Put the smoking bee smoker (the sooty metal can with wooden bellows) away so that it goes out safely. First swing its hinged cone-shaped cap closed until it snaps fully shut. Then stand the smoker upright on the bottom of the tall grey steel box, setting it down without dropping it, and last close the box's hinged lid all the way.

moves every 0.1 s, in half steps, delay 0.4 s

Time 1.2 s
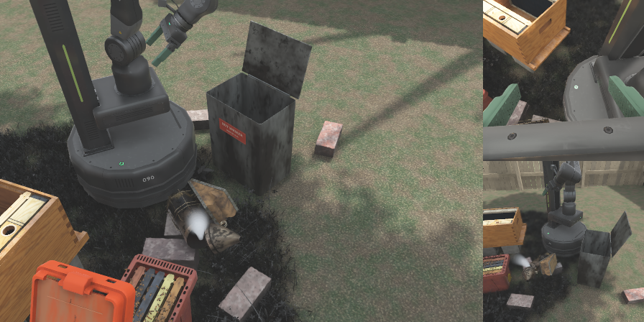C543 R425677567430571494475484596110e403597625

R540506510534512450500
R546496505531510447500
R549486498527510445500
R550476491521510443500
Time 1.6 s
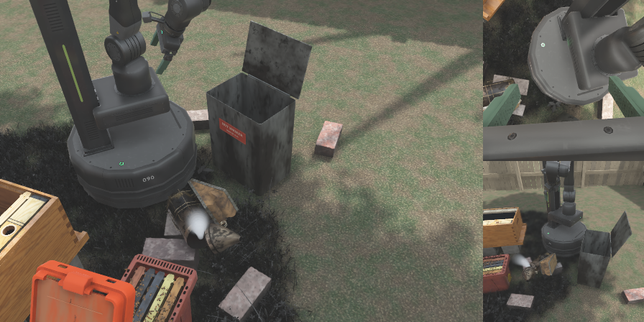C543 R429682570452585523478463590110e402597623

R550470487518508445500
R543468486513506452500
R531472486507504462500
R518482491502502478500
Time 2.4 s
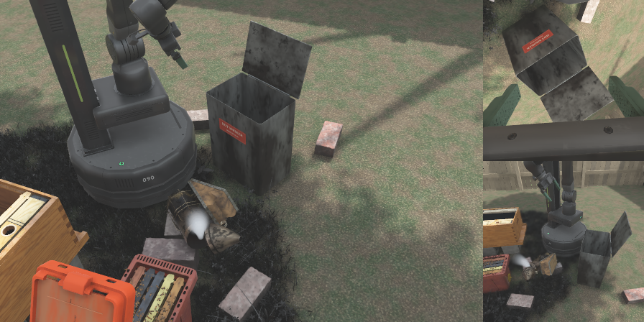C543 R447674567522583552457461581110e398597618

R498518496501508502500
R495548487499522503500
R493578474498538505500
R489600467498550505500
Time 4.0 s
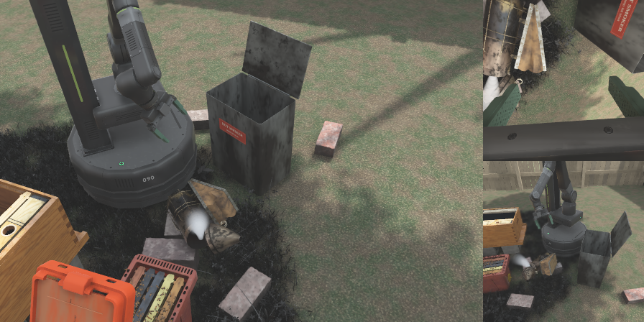C543 R440738545547588509554463576110e405606591

R491542484499522503500
R496516493
hold
hold
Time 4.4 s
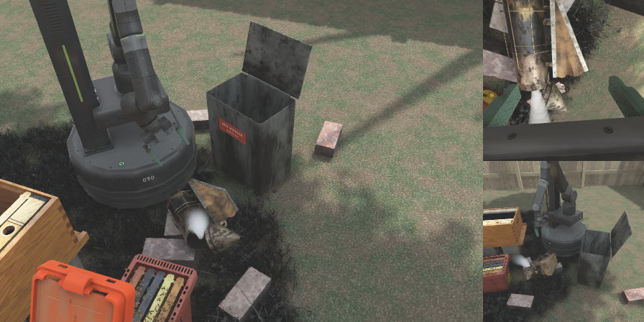C543 R436761537542590492580467551110e410617574

hold
hold
R501498502
R502496504
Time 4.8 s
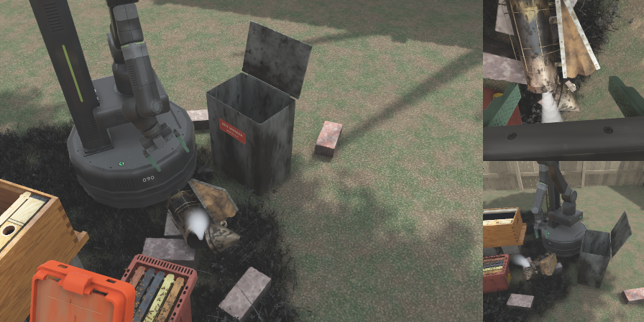C543 R435765536541591489583468545110e411621569

hold
hold
R504502495500500500488
R519510476498500501500
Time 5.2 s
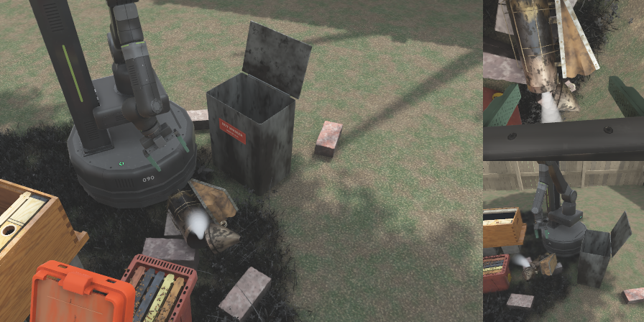C543 R435764536541591489583468545110e411621569

R536520453496500500472
R553528438496502500500
R562534430496502500465
R568536429495502498500
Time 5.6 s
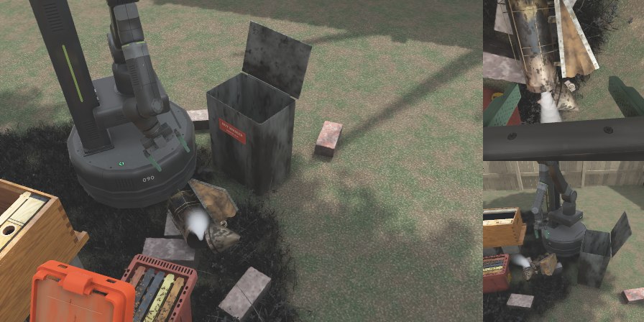C543 R436765535541591489583468545110e412621569

R571536430495502498482
R575538432495502498500
R579538437494502497483
R582538442494502497500
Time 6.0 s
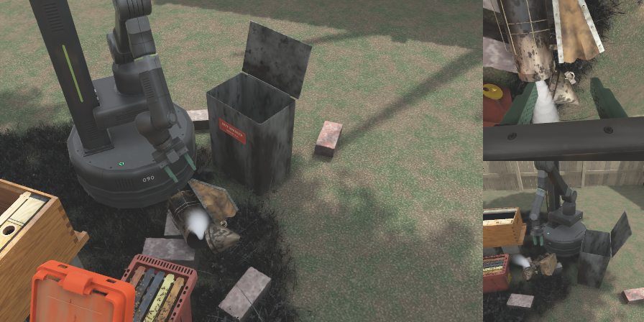C543 R448771521541590486584469546065e419629563

R582540446494502497482
R584542450493502495500
R586542453494502494488
R581550461495502496500
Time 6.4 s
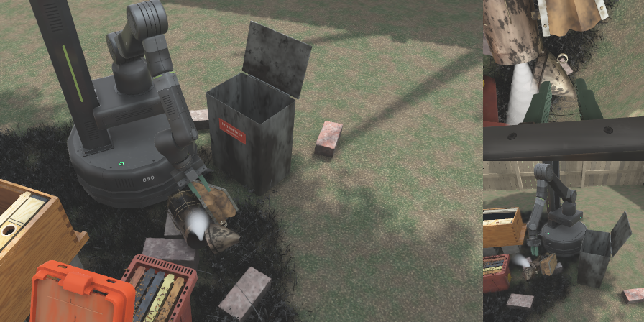C543 R465780506542589482584470546030e430641557

R573560467495502496500
R555570475
R536574478
R511562467
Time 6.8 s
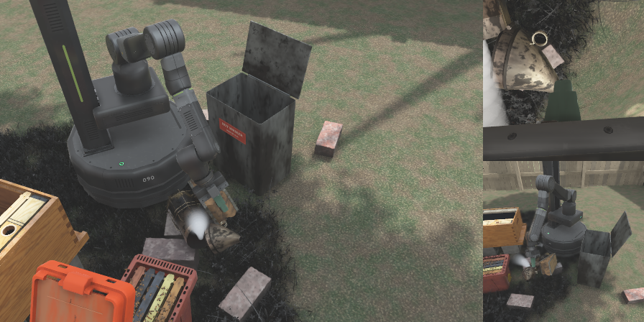C543 R485791495544587478583469546000e443660553

R492544452
R471526443
R457518441
R446516447
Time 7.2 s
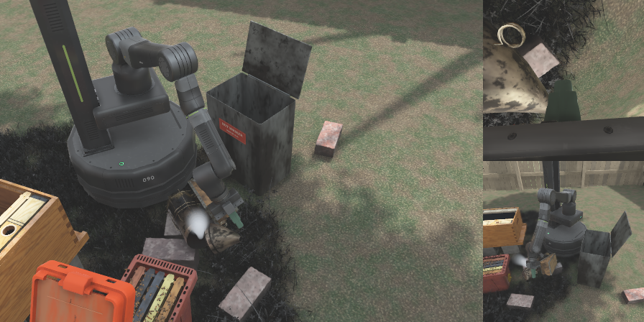C543 R494805490545586477583468546000e449673551

R442520456
R442520468
R444520476
R450516484
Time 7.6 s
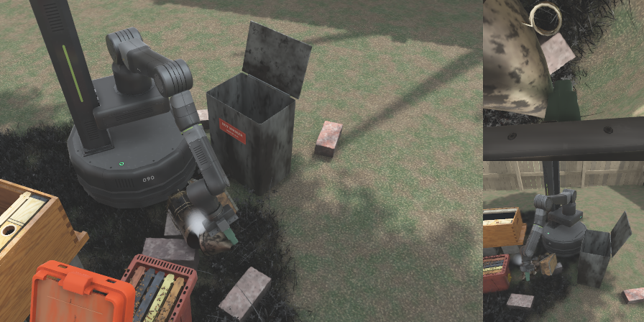C543 R487811477545586477583468545000e444684545

R457516492
R461514496
R465514498
R478508501
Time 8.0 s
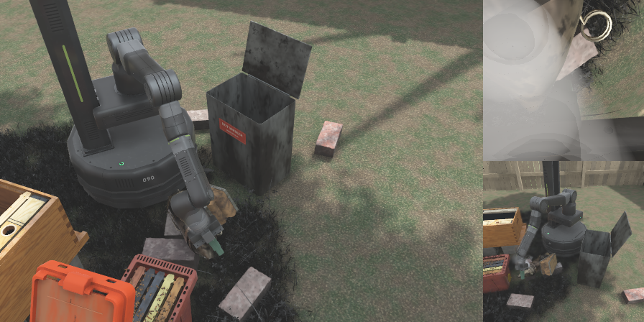C543 R475816471546586477583468545000e436689539

hold
hold
R490470507500500500510
R481438519500500500527
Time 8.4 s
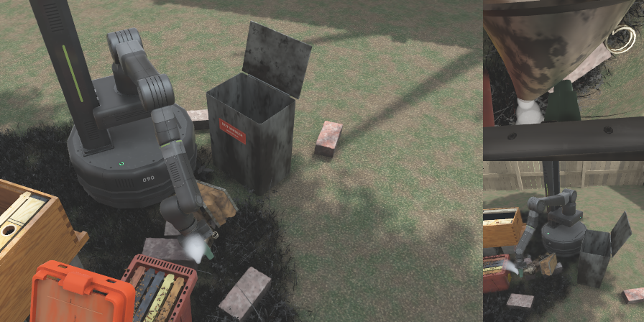C543 R466819470546586476583468545000e430691536

R480418534
R482422555503498501540
R494446578506494503539
R506476599507492505534
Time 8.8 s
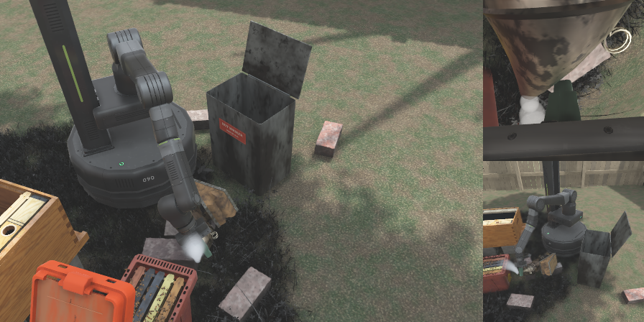C543 R465815471546586477583468546000e430689536

R511492608507492505500
R507492610507492505515
R502492608507490505500
R497490608508490507515
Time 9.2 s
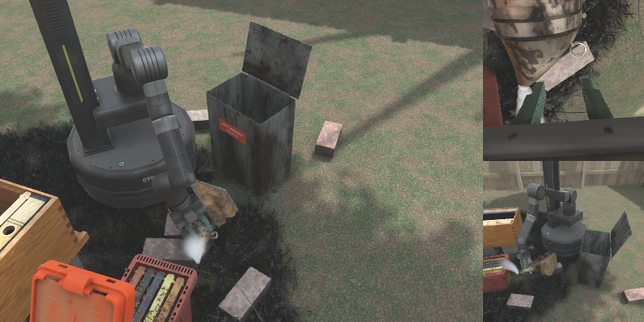C543 R463802488545587481582468547061e429667542

R492488607508492507500
R487488602508494507509
R487490585506494506500
R490490562505494504500
